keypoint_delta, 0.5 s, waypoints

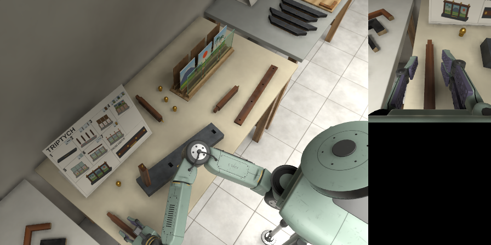R -219 1277 309, -68 53 50, 59 0 80, 46. Base. Camera 1360, 0 85 53, 100 0 0

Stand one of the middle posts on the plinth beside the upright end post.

R491540506501501501501501501 B500500500
